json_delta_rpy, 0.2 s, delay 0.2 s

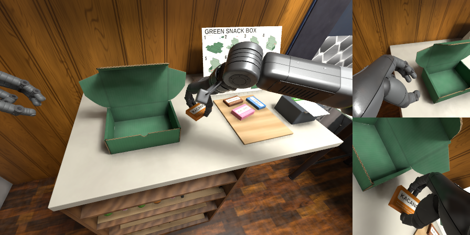R 524 -204 113, 9 -17 -98, 88 47 0, 45, tips 15 15 125, 24 75 126, 6 75 125, -10 43 56, -22 42 51. L 497 214 215, 0 -64 -77, -100 -1 0, 26, tips 15 -26 124, 24 -68 126, 6 -67 126, -10 -40 66, -21 -39 60. Base. Head -14 34. Camera 163 -22 445, 69 -20 -69, -24 -97 4

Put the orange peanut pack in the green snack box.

{"right": {"position": {"x": 8.3, "y": 43.2, "z": 0.3}, "rotation": {"roll": -0.1, "pitch": -0.4, "yaw": -7.9}, "grip": 0.31}, "left": {"position": {"x": 0.0, "y": 0.5, "z": -0.1}}}
